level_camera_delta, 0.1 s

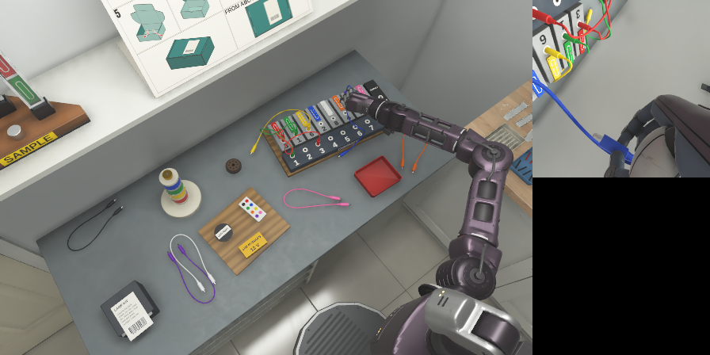R 250 1022 770, -10 38 92, -99 0 -11, 0, tips 15 29 90, 16 47 92, 6 37 53, -8 36 47, -19 35 43. Base. Camera 1261, -2 91 42, 100 2 0

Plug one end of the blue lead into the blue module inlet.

R499499499500500500499t503524484i505478481m500500500r500500500l501500500 B529488540
